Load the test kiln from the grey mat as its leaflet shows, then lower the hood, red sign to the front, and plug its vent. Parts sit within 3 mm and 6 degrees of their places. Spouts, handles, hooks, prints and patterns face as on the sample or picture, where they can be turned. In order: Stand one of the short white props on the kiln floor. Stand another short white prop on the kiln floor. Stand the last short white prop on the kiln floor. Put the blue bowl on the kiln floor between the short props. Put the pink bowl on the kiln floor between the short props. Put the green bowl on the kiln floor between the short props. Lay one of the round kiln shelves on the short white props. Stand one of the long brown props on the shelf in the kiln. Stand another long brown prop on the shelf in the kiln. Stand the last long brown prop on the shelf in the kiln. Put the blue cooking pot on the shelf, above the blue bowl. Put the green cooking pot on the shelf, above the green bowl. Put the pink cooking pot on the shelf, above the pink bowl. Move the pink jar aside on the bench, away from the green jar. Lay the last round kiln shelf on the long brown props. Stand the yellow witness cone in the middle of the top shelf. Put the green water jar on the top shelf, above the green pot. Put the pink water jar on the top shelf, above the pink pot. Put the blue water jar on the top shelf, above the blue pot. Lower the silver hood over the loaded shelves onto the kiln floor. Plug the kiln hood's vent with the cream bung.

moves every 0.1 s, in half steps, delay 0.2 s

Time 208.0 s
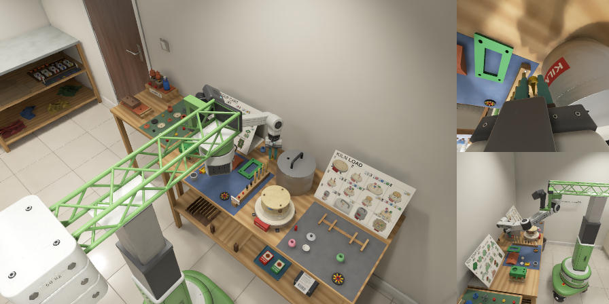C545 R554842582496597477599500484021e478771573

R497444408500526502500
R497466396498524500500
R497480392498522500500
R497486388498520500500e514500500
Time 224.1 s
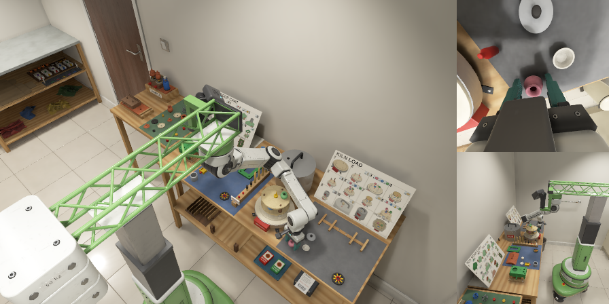C545 R567874457500600500555500416041e542794533

hold
hold
R500498500500500500495
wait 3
R500500500
hold
hold
R500478500
R500452500500496500500
R500426500500488500500e510472514
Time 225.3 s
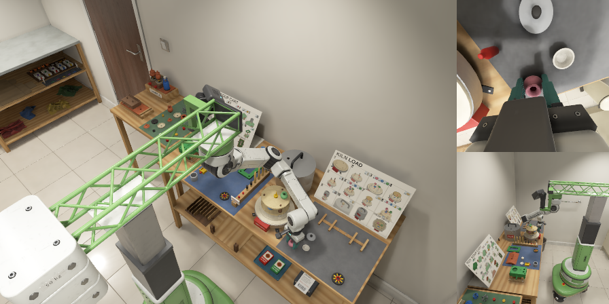C545 R567872457500600500555500416037e543793534

R498406502500482500500e510466518
R490396510500480500500e506464524
R480396518500476502500e498466530
R468404534500474502500e484468540
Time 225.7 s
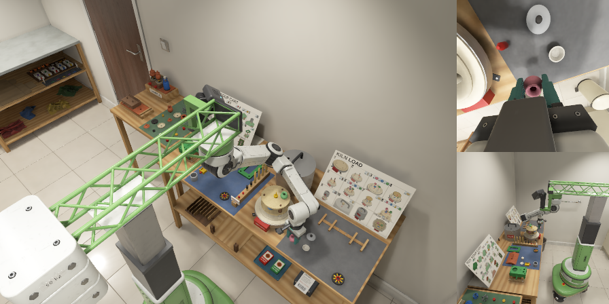C545 R567856458501600500563499422037e544787538

R456416548500474500500e468470550
R441436561500474500500e447478561
R435452571500476502500e431482567
R439462581500476502500e415480571
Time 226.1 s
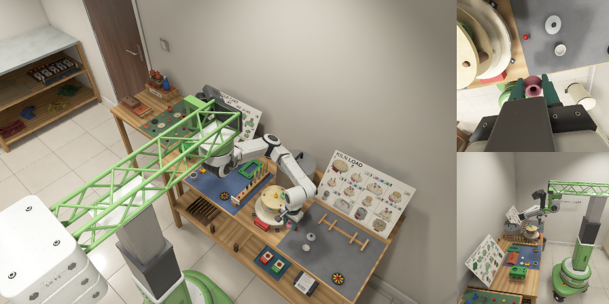C545 R559836466501600499576499435037e537780549

R449464588500476502500
R465464596500476502500
R479464600502476502500
R493468604502478500500
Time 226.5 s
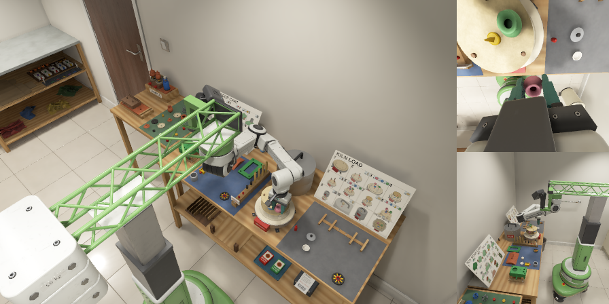C545 R547828484500600499587499450037e516775564

R501474602500480500500e396458539
R507492592500478500500
R507512576500476500500
R506534548500480500500
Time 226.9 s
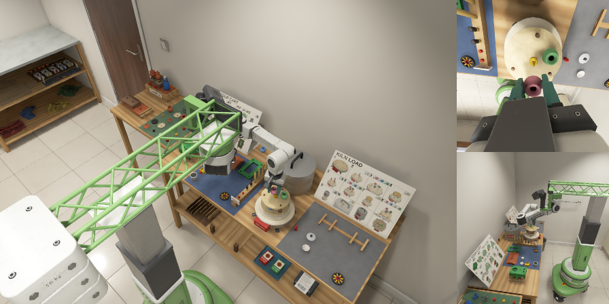C545 R547822508500600499594500467037e494768573

R502548522502484500500
R500548506
R500538502500498500500
R500522500
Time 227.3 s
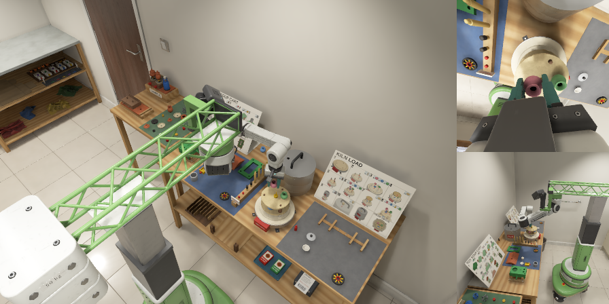C545 R547830515500600500598500478037e487773572

hold
hold
hold
hold
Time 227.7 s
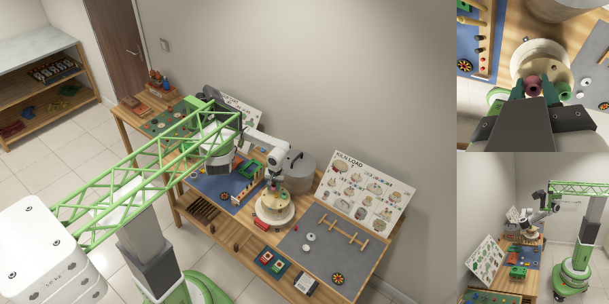C545 R547834515500600500598500479037e486775572

hold
R498506500
R498512500
R498512500
R500510500500500500510
R500506498
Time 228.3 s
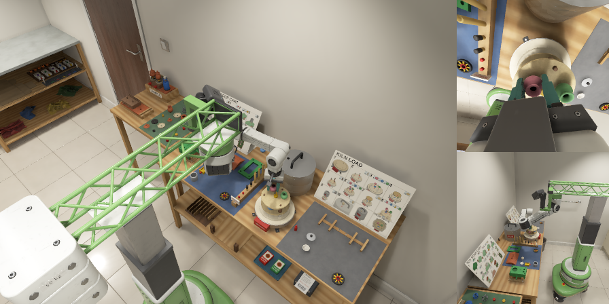C545 R547836515500600499598500479037e486776571

hold
hold
hold
hold
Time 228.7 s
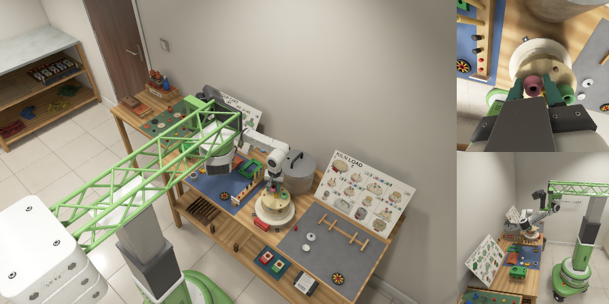C545 R547837515500600500598500479047e486776571

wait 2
R500482500e504484506
R500462502
R500448504
R504444512
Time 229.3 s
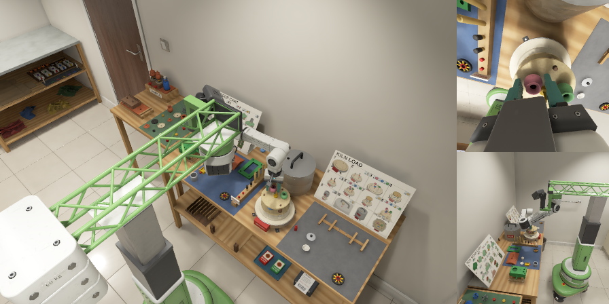C545 R547833515500600499598500478047e486773572

R512456534
R519474558
R523494568e474480506
R521510566e476488504
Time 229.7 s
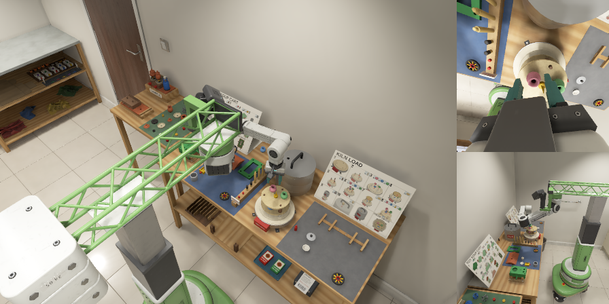C545 R549824522500600499598500479047e484768574

R514524546
R508530522
R502520506
R500506502
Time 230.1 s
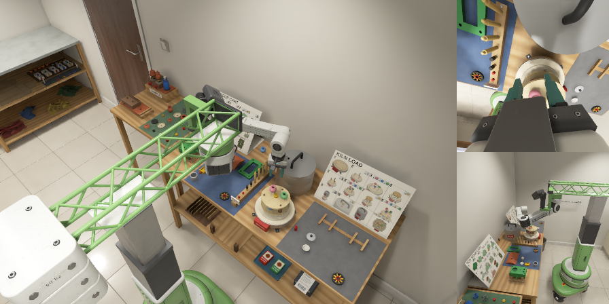C545 R553828532500600499598500478047e481768574

hold
hold
B501503500
B504513500
B507527501
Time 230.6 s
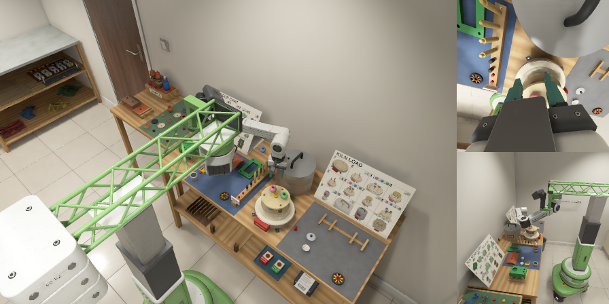C545 R553829533500600499598500478047e481768574

B510539501
B513548501
B515554501
B515556501
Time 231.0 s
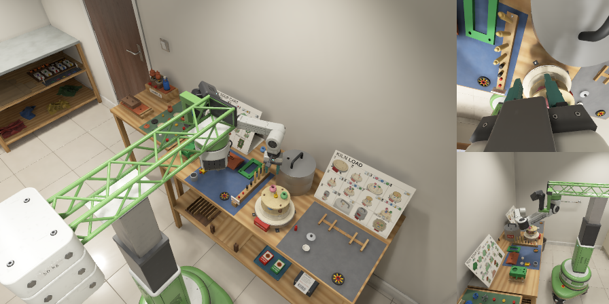C545 R545829545500600500598500479047e471768588

B514553501
B512547501
B510538501
B507526501
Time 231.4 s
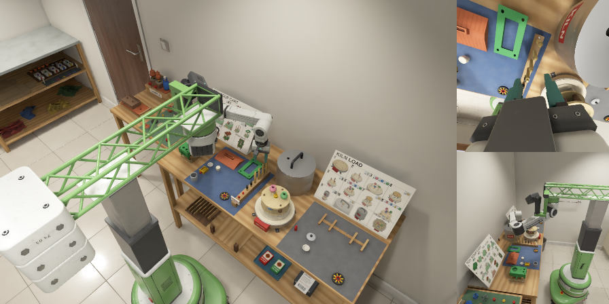C545 R529829568500600499598500479047e457768609

R502500498 B503512500
hold
hold
hold
